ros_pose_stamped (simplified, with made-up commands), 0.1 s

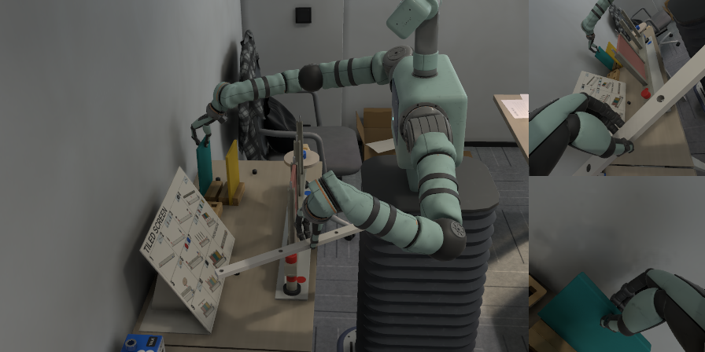R 692 -226 205, 0 0 -100, 100 -8 0, 5, tips 13 27 105, 18 45 105, 3 45 106. L 302 498 332, 0 0 -100, -54 84 0, 17, tips 12 -27 106, 18 -56 105, 4 -57 107. Base. Camera 258 1638 1146, 10 -86 -49, -99 -10 -4
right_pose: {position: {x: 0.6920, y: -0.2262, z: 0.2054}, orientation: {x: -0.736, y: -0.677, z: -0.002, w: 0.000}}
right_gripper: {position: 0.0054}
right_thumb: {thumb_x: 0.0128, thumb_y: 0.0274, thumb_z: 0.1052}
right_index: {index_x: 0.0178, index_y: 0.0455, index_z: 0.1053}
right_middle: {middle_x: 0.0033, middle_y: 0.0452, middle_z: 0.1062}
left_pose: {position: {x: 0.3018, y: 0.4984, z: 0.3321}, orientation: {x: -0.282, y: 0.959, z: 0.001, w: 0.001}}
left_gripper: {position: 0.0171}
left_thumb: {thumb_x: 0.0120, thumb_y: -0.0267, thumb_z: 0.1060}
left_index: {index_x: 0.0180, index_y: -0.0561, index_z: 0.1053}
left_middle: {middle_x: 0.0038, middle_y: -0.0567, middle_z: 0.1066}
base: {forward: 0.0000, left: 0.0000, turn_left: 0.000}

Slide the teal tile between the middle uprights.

right_pose: {position: {x: 0.6887, y: -0.2239, z: 0.2518}, orientation: {x: -0.736, y: -0.677, z: -0.002, w: 0.001}}
right_gripper: {position: 0.0000}
right_thumb: {thumb_x: 0.0122, thumb_y: 0.0393, thumb_z: 0.1015}
right_index: {index_x: 0.0173, index_y: 0.0399, index_z: 0.1031}
right_middle: {middle_x: 0.0041, middle_y: 0.0397, middle_z: 0.1035}
left_pose: {position: {x: 0.3012, y: 0.4984, z: 0.3325}, orientation: {x: -0.282, y: 0.959, z: 0.001, w: 0.002}}
left_gripper: {position: 0.0026}
left_thumb: {thumb_x: 0.0120, thumb_y: -0.0417, thumb_z: 0.1017}
left_index: {index_x: 0.0176, index_y: -0.0487, index_z: 0.1034}
left_middle: {middle_x: 0.0040, middle_y: -0.0483, middle_z: 0.1037}
base: {forward: 0.0000, left: -0.0001, turn_left: 0.000}
